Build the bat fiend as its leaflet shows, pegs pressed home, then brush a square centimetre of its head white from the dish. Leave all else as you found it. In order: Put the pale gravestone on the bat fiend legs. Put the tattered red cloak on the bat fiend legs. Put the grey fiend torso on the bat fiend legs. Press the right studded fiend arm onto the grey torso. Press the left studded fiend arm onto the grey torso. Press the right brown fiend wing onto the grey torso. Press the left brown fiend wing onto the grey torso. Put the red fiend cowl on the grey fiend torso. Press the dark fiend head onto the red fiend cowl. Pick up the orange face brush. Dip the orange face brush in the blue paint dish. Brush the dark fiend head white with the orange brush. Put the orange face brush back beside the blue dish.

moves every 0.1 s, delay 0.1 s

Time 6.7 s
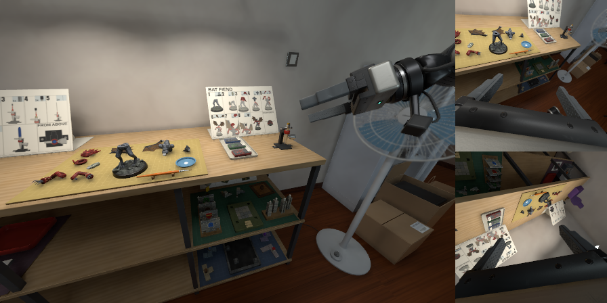C527 R542519337420544540442459429110e622537268 L429524274531554578594498465110e370551213 E485526

hold
E509509
E530529
E552549
E559555
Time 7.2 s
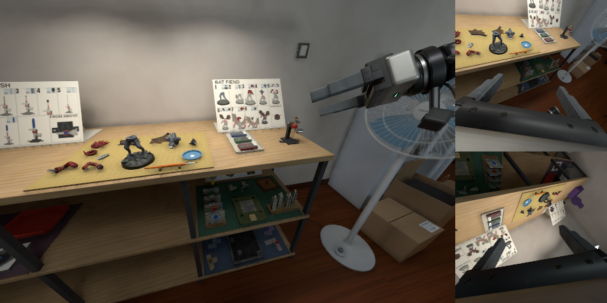C530 R549517334423544546438459433110e624535260 L432522279536554576591498459110e370549222 E489530

E545542
hold
hold
hold
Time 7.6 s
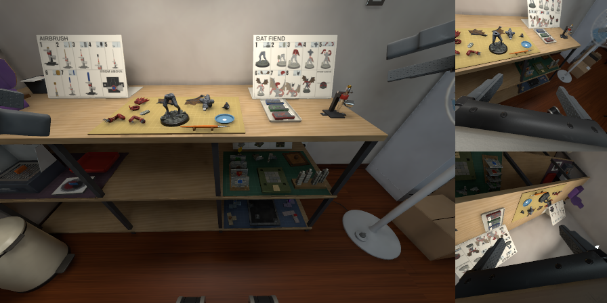C540 R568513324432544559426459446110e628531237 L442519291549554568582498442110e371545247 E500540

hold
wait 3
R500497500e500497500 L500497500
R500492500e500492500 L500492500e500492500
R500485500e500485500 L500485500e500485500
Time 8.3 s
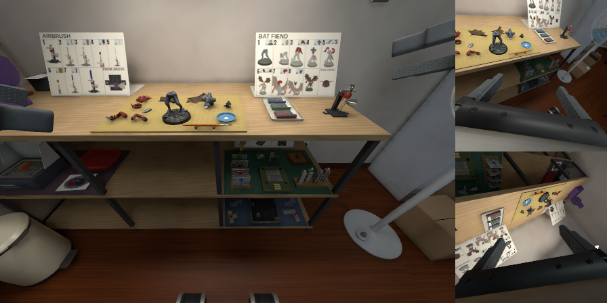C541 R569513324433544559426459446110e628532237 L443518292549554568581498442110e371545248 E500540

R500479500e500484504 L500479500e500479499
R500474500e499486510 L500475500e499473497
R500473501e498488513 L500473500e498470496
R500476501e499486510 L500476500e499474497
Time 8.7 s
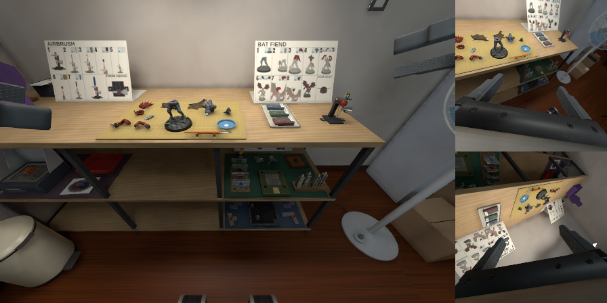C541 R569512324433544559426459446110e628534239 L443517292549554568581498442110e371545247 E500540

R500479500e500482503 L500478500e500479500
R500480500e500477497 L500479500e501480502
R500478500e500476499 L500478500e500478501
R500479500e500481501 L500480500e500480500
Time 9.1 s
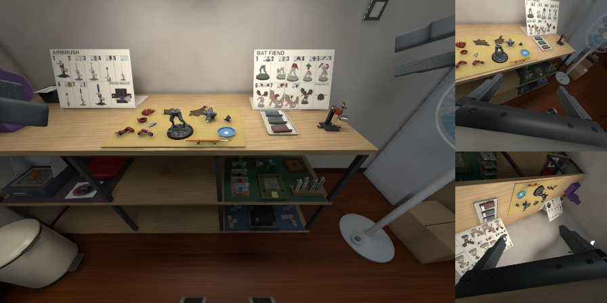C541 R569512324433544559426459446110e627536241 L443517292549554568581498442110e370544247 E500540

R500480500e500481501 L500481500e500481499
R500481500e500478498 L500481500e501482501
R500479500e500477498 L500479500e500480501
R500480500e500477498 L500480500e500480501
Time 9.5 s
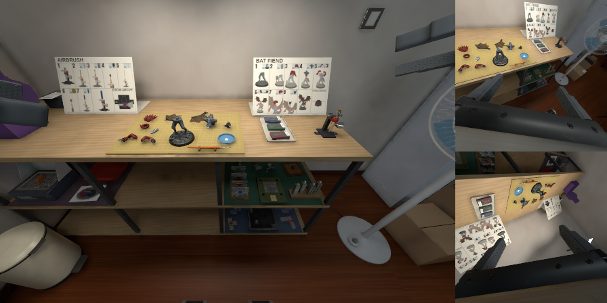C541 R569512324433544559426460446110e627536241 L443517292549554568581498442110e370544246 E500540

R500482500e500481499 L500482500e500482500
R500483500e500482500 L500483500e500483500
R500485500e501479496 L500485500e501486502
R500490500e502472485 L500490500e503493506
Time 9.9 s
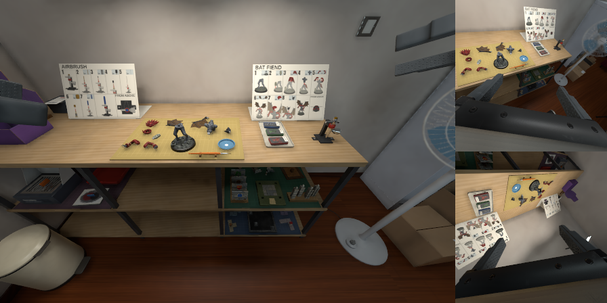C541 R569511324433544559426459446110e627535240 L443517292549554568581498442110e370543247 E500540

Re501480488
hold
R500500500
hold
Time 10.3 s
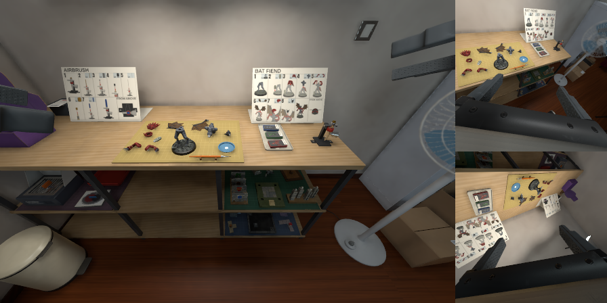C541 R569513324433544559426459446110e628530236 L443519292550554568581498442110e371545248 E500540

hold
B500500502
B500500509
B500500521
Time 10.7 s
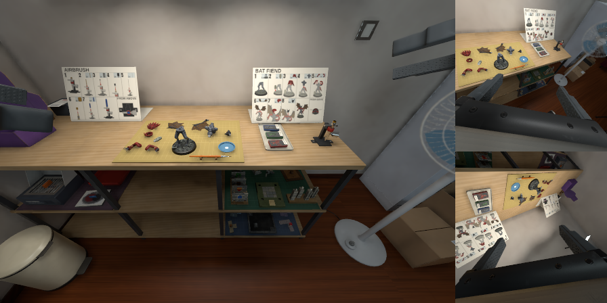C541 R569513324433544559426459446110e628531236 L443518292549554568581498442110e371545249 E500540

R499500500 B500500535
R499500501 B500500547
B500500557
B500500565
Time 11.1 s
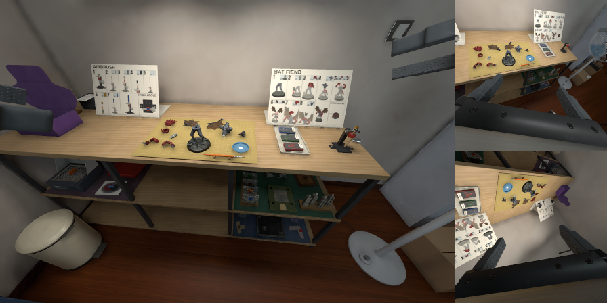C541 R568513324433544559426459446110e628531234 L443518292549554568581498442110e372545251 E500540

R499499500 L499500499 B500500571
B500500575
B500500575
R500500500 B500500573
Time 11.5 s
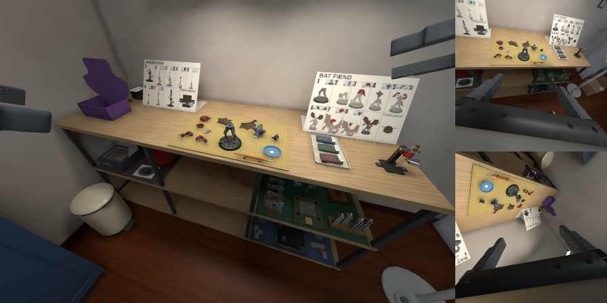C541 R568513324433544559426460446110e628532234 L442518292550554568581498442110e372546252 E500540

B500500569
B500500562
B500500552
B500500541
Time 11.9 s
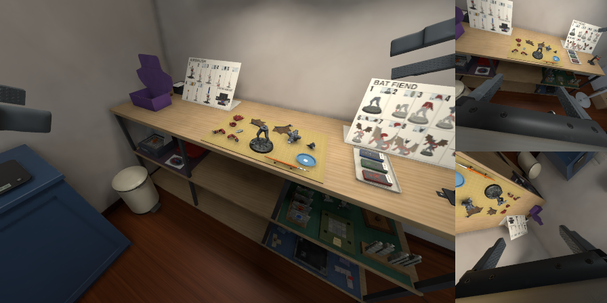C541 R568513324433544559426460446110e628532236 L442518292550554568581498442110e372546251 E500540

R501500499 B500500529
L501500501 B500500515
R502499499 B503500509
B512500517
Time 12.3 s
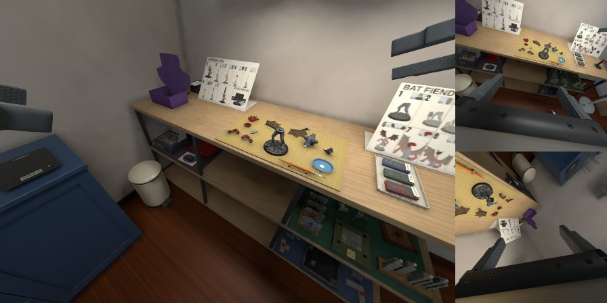C541 R568513324433544559426459446110e628531237 L443518292550554568581498442110e371545249 E500540

R500501501 B525501534
R498502503 B536502551
L499501502 B543502561
R499500501 B544502564
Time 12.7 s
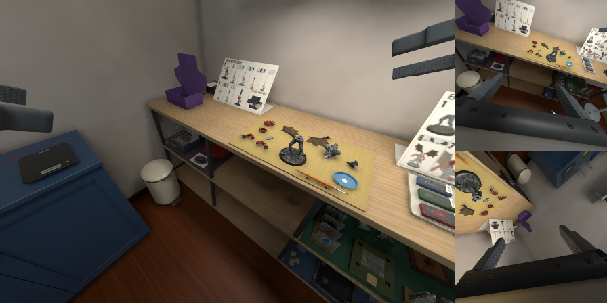C541 R569513324433544559426459446110e628531231 L443518292549554568582499442110e372545249 E500540

B542502560
B535502550
B524501534
B511501516
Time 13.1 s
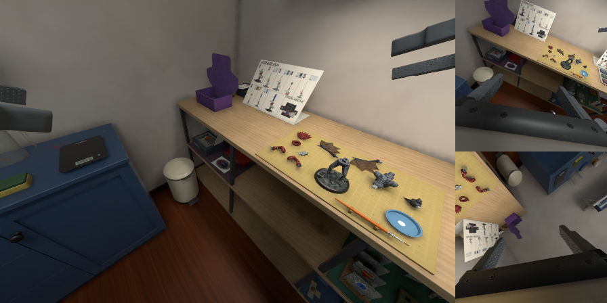C541 R568513324433544559426459446110e628532234 L443518292550554568581498442110e372545248 E500540

R502499497 L501499498 B503500499
B504500485
R501500500 B511500474
R500501502 L501500502 B518499463
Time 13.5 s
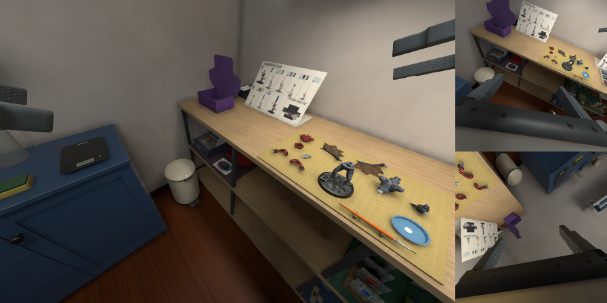C541 R569513324433544560426460446110e628531238 L443518292549554568581499442110e371545247 E500540

R500501501 B523499453
B527499444
B530498437
R500500501 L500501502 B533498431
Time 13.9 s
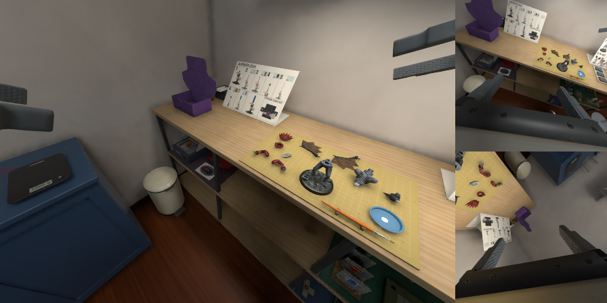C541 R569513323433544559426460446110e628530238 L443518292549554568581498442110e370545243 E500540

B535498426
R501500500 L501500500 B536498422
B536497421
Re500494495 B536497422
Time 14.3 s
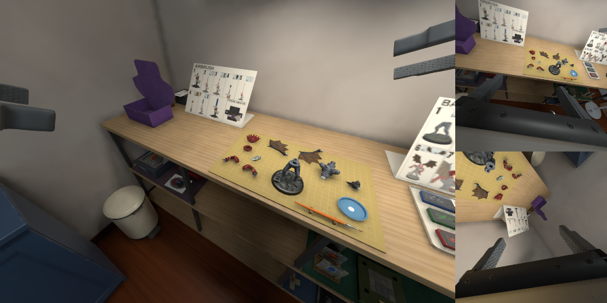C541 R569513323433544559426460446110e628530238 L443518292550554568581498442110e370545242 E500540

B535497425
B533498430
B530498436
B526498442
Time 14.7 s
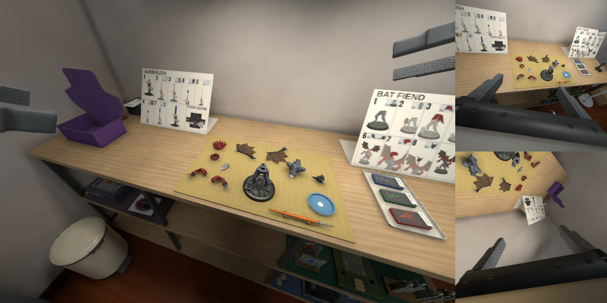C541 R569513324433544559426459446110e628529236 L443519292550554568581498442110e370545243 E500540

B522499451
Re500504503 B518500461
B513500472
R499500500 L499500499 B508500483
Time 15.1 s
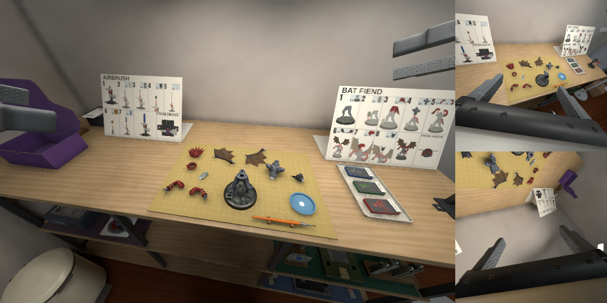C541 R569513323433544559426459446110e628529236 L443519292549554568581498442110e371545246 E500540

R499499500
L499500499
hold
hold
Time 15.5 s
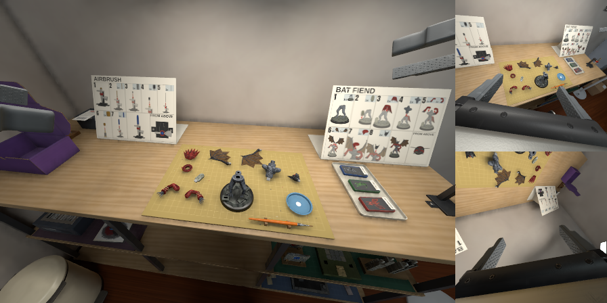C541 R569513324433544559426460446110e628531237 L443519292550554568581498442110e371545248 E500540

hold
R494492500501498506475 L502493503499501499475
R488482499503496513500 L508487506498503497500
R483473499504494520500 L522488505495508491500
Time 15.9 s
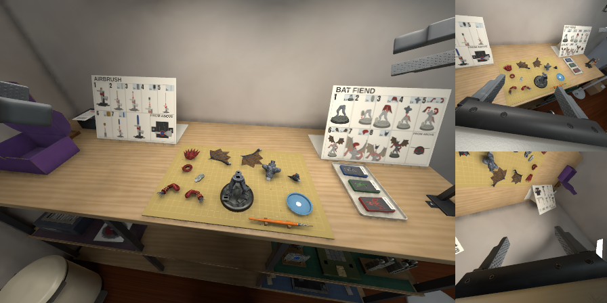C541 R567511324429539558430456444085e628531237 L444517293551554567581497441087e371543247 E500540

R479468499505493525500 L534492502491514485500
R479466500505493527500 L537492500488516481500e498487497
R481467499505494528500 L536491497488515479500e504500515
R483468498505494528500 L533489495487514478500e506514527
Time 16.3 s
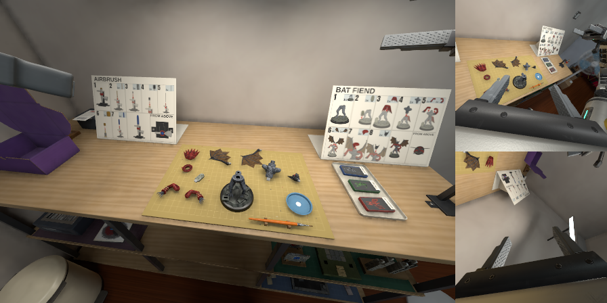C541 R558497323415506552455439435085e628533238 L457513293573549548565471430085e369534242 E500540

R486470498504494528500 L529487495486514478500e508519529
R490469498503494529500 L525484495486512478500e509520526
R493471499502495529500 L521482495486511477500
R496472499501496529500 L516480496485510477500
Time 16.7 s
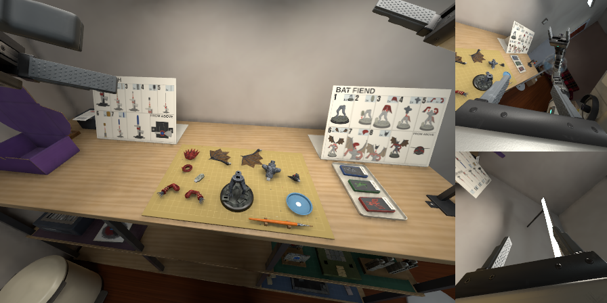C541 R553484322417467545490430429085e625544246 L469507291593528523536440429085e372541254 E500540

R498474500500496529500 L511478498485508478500
R501475500499496529500 L507476501484507478500
R505477502498496528500 L504475503483506478500
R508479504496496528500 L501475505483505478500
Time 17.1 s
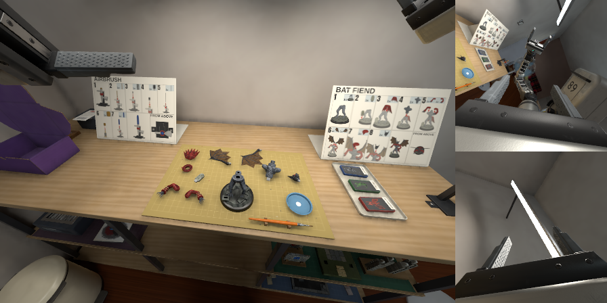C541 R553473322436435541524433430085e618558257 L473497291600499508504417444085e376550260 E500540

R511482505495495528500 L498474508483504478500
R514485507494495528500 L495475512482504479500
R516488509493495527500 L493476515481503479500
R518492511491495527500 L490477518480502479500
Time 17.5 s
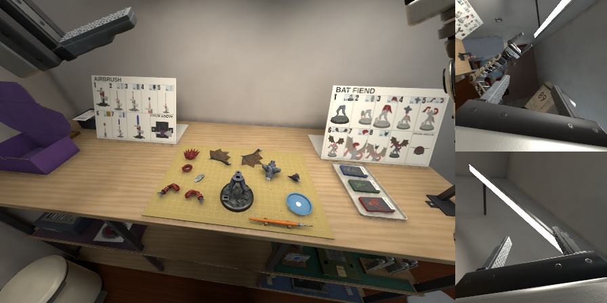C541 R558465325464417543555444438085e607569268 L472486295595469506473409469085e380556264 E500540

R520495512489494526500 L488479521480502480500
R521501515488493525500 L487483525479501481500
R522506517487492524500 L486486527479500482500
R521512519485491523500 L485489530478500482500
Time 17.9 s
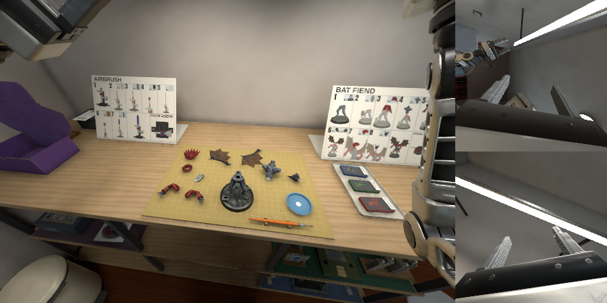C541 R567464331492417555579461453085e595574277 L467478305583446518446416497085e382559265 E500540

R521517520483490521500 L484492532477500483500
R520524521482488519500e507500494 L484496534477499484500
R517530521481487517500 L484501534477498485500
R514536520480486514500 L485506535476499485500
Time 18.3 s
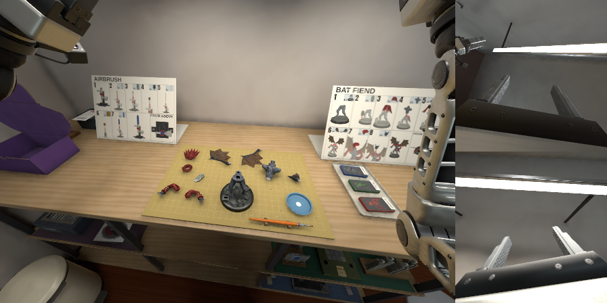C541 R575473340504433574594479475085e593575277 L460475319567437538427436523085e380557264 E500540

R510541518479485512500 L485511536475499486500
R505547515478484509500 L487516535475498488500
R500551512478482506500 L488521533475498489500
R496553507478481502500 L489526531474499489500
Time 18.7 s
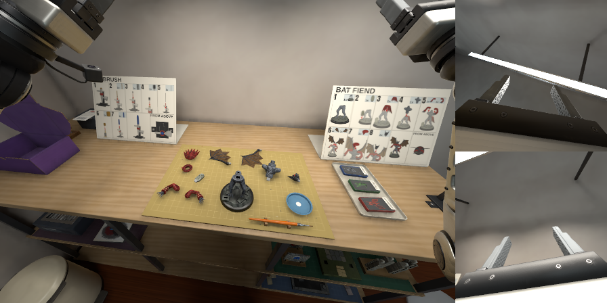C541 R579492347494460591600491503085e602575268 L454481334554444562416463540085e377551262 E500540

R492555501478481500500 L490531530473499490500
R487555494479481497500 L492535526473499491500
R484554489479481494500e526474459 L494539521473499492500
R482552483479481492500e519476467 L496543516472499494500
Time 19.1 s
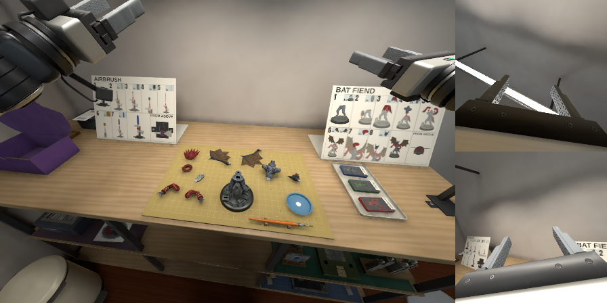C541 R575515346467491594594495533085e616569248 L450495346546465581412495548085e374544259 E500540

R481550477479481491500e512483476 L497547512472500495500
R480546471480482489500 L499550506472501495500
R480543467481482487500 L500552500472501496500
R481540463481482486500 L502552493472502498500e497490493
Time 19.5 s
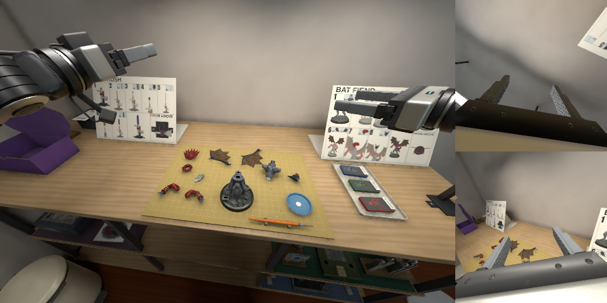C541 R567536336445524580581496558085e622561236 L449515351545498589413521544085e373539257 E500540

R483537460481483485500 L503553487471502499500
R486533457482484483500 L504553480471503500500
R488530458483485483500 L505554474471504500500
R489532467485487485500 L505552467472504501500
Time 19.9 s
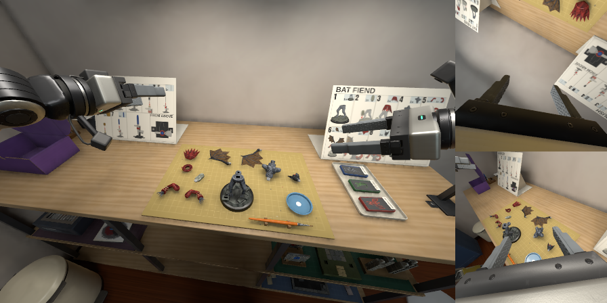C541 R560551318437556554564497577085e624557233 L451538344548534581415539534085e371536253 E500540

R489533479489491489500 L505550463472505503500
R490527492494496494500 L505545461474506504500
R492518501 L504539463476506504500
R495509503 L503529471482505503500
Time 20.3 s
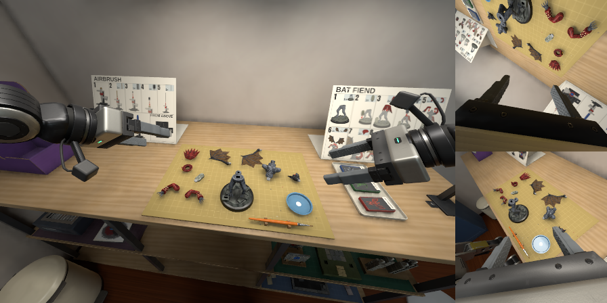C541 R556564311441571539555500584085e626551234 L453558328551564557415547523085e370535250 E500540

R498504502 L502518482489503502500
L501509491494501501500
L500504496
hold
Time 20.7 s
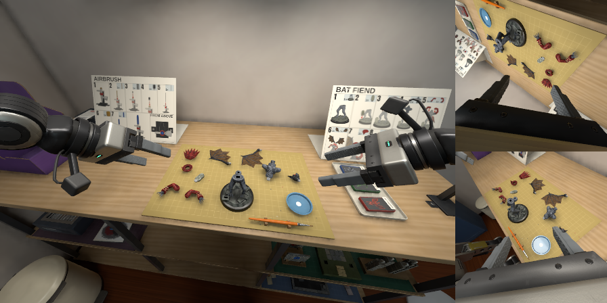C541 R555565312441571539555500584085e626549234 L453565321552573545415549519085e370536250 E500540

hold
hold
L503504506498503503460
L507509512495506506460
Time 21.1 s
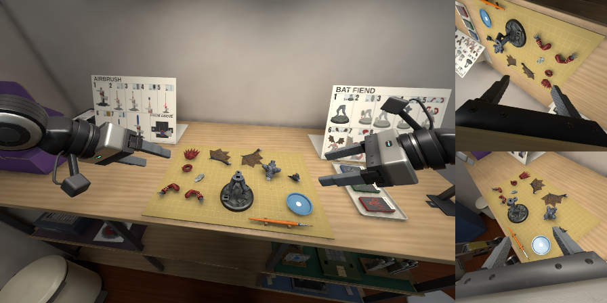C541 R555565312441571539555500584085e626549234 L453566321551573545414548519084e370536250 E500540

L512520518492509510466e517509543
L515529521490512514500e526509553
L519536523489514517500e533509557
L522540522489515518500
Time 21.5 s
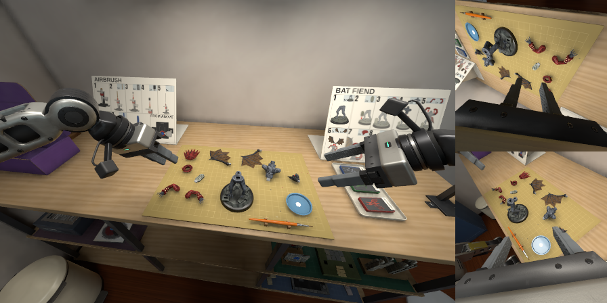C541 R555566312441571539555500584085e626550234 L459576329543586527411536527037e377540267 E500540

L522539520490516519500
L521536518491516519500
L518532518493516520500
L515527517495516519500
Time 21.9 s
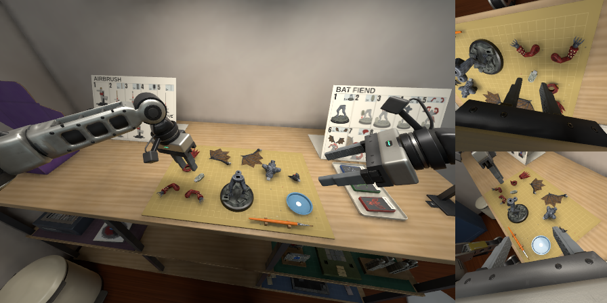C541 R555565312441571539555500584085e626549234 L468592337521598505412517545037e396543289 E500540

L510518515497513516500
L506511511499509511500
R499500500 L502505507501505506500
L500502503
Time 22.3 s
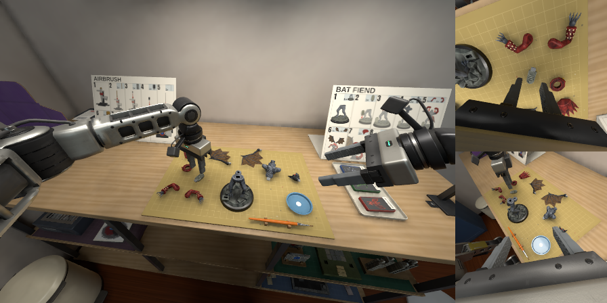C541 R555565312441571539555500584085e626549234 L472599343500600499420501560037e414543299 E500540

L500501501500500501500
hold
L501500500
hold
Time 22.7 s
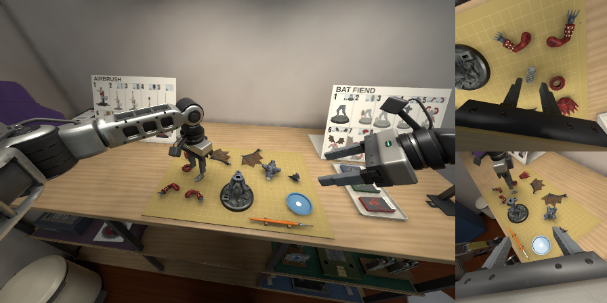C541 R555565312441571539555500584085e626549234 L472600344499600499420500560037e416543300 E500540

hold
L501506500
L501513501501501499500
L501519500
L500521500
L501519500
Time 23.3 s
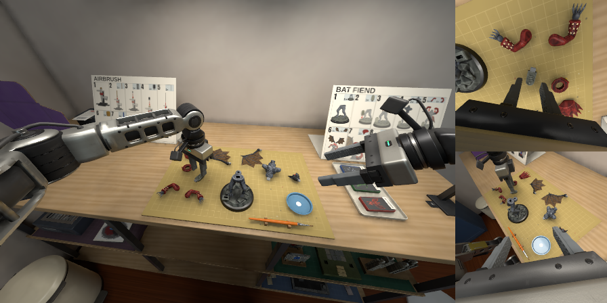C541 R555565312441571539555500584085e626549234 L472604344500600500420500561037e416545300 E500540

L500514500
L500508500
hold
L500501500
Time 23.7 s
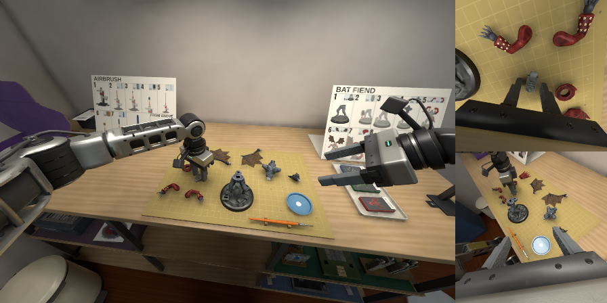C541 R555565312441571539555500584085e626549234 L472611344500600500421500561037e417548299 E500540

L500500500500500500464
hold
L500500500
hold
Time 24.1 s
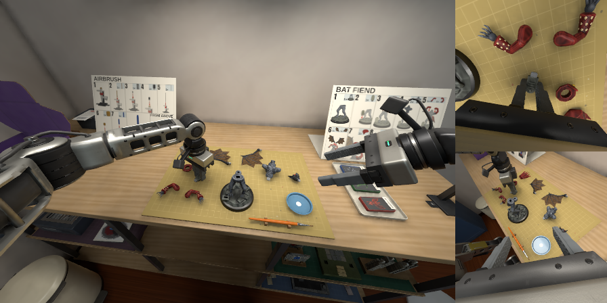C541 R555565312441571539555500584085e626549234 L473611344500600500421500561019e417549299 E500540

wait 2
L500492500
L500483499e497489501
L500475497502500499500e491485499
L499472495505499499500
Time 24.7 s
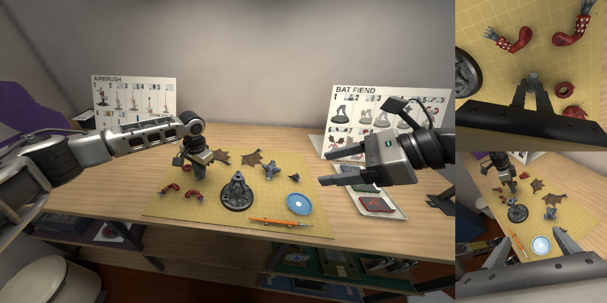C541 R555565312441571539555500584085e626549234 L473608344500600500421500561019e416547299 E500540

L499478492514496498500
L499487489522494496500
L500493487526494495500
L501495486526494494500
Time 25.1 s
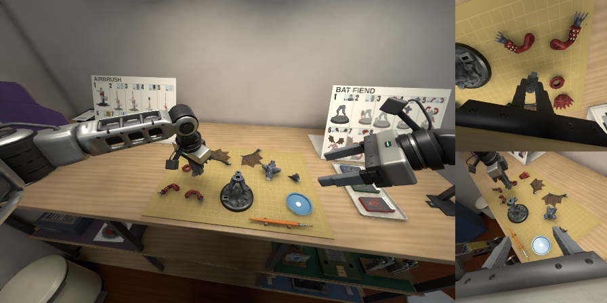C541 R555566312441571539555500584085e626549234 L472599340503598520417491556019e407543296 E500540

L503497485526494494500
L504498485526494494500
L506498486526494493500
L507498486526494492500
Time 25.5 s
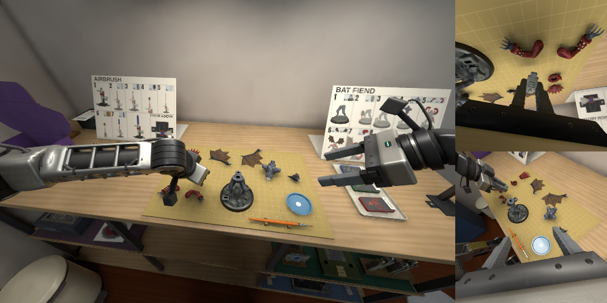C541 R555566312441571539555500584085e626549234 L473597334507582556412479542019e398547289 E500540

L508497485526495491500
L510496485526495491500e508527495
L512495485526495490500e515529497
L516494485526495489500e520532498
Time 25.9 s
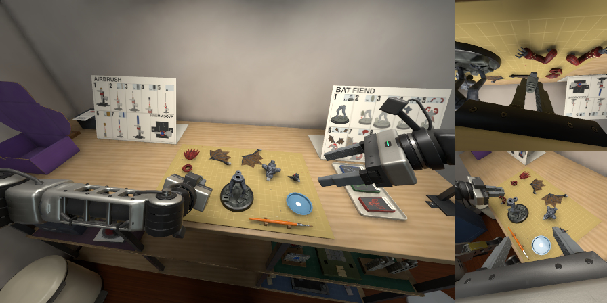C541 R555566312441571539555500584085e626549234 L476596327510554583406478526019e399558286 E500540

L520493485526496488500e526533498
L525492486525497487500e532531499
L533495489521499486500e535531497
L537498493517501486500e534532491
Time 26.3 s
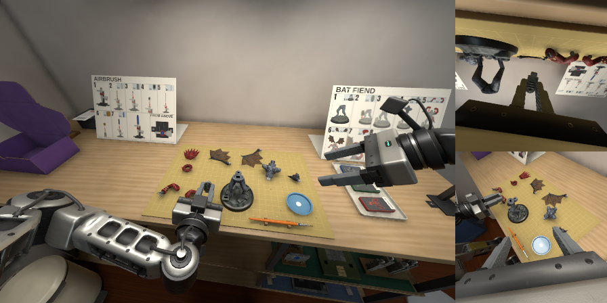C541 R555565312441571539555500584085e626549234 L485593321511518598402488513019e410572285 E500540

L527505497510501491500e523523490
L513510499504501497500
L505508501
L502505500500500500500
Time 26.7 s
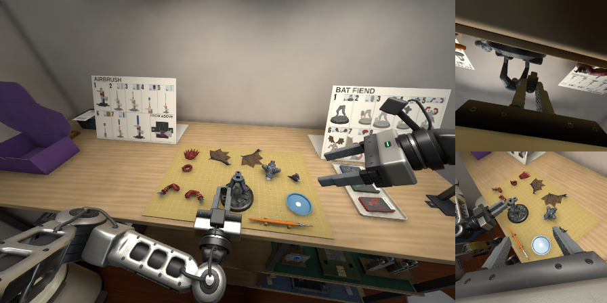C541 R555566312441571539555500584085e626549234 L496595319512500599401500512019e421582282 E500540

hold
hold
hold
L500502501
L500505502500501499500
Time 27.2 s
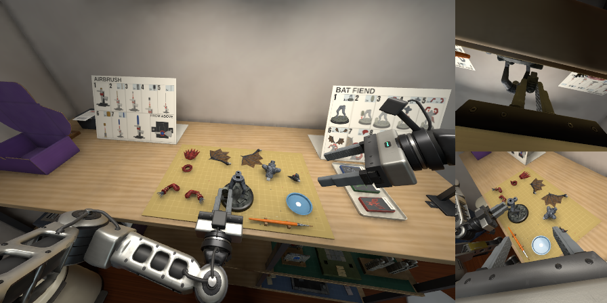C541 R555566312441571539555500584085e626549234 L497597319512500599401500512019e421583282 E500540

L500506501
L500506501
L500505500
L500504500
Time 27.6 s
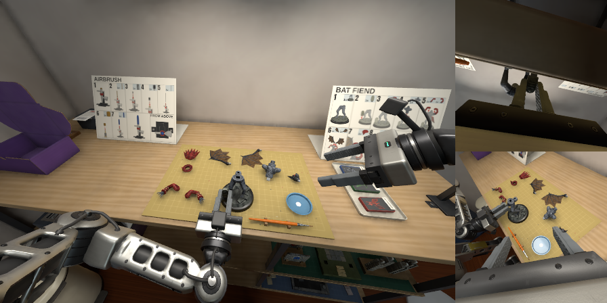C541 R555566312441571539555500584085e626549234 L497599319513500599401501513019e421583281 E500540

L500503500
L500502500
hold
hold
